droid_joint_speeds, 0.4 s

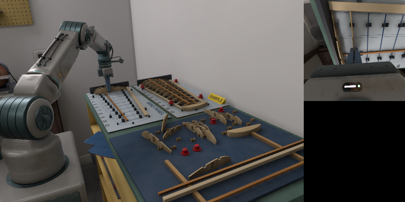R joints -55 56 11 55 -9 70 64, 402 584 33, 0 0 -100, 0 -100 0, 2. Torso joints 511. Base. Camera 161 -662 387, 34 88 -34, 92 -39 -7

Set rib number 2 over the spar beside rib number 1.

[0.01, 0.04, 0.01, -0.01, 0.01, -0.02, -0.01, 1.00, 0.000, 0.000, 0.000, 0.000]
